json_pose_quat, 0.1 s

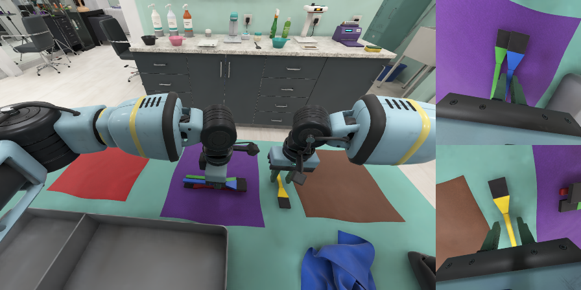R 472 -195 843, 1 1 -100, 8 100 1, 36. L 452 0 854, 0 0 -100, -99 10 0, 11. Base. Head 0 46. Camera 212 0 1260, 70 0 -72, 0 -100 0
{"right": {"position": [0.472, -0.195, 0.843], "rotation": [0.005, 0.039, 0.999, 0.003], "gripper": 0.036}, "left": {"position": [0.452, 0.000, 0.854], "rotation": [0.001, -0.669, 0.743, -0.001], "gripper": 0.011}, "base": [0.000, 0.000, 0.000], "head": [-0.001, 0.801]}

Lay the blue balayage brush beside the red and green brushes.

{"right": {"position": [0.472, -0.195, 0.839], "rotation": [0.005, 0.040, 0.999, 0.003]}, "left": {"position": [0.452, -0.001, 0.853], "gripper": 0.008}}
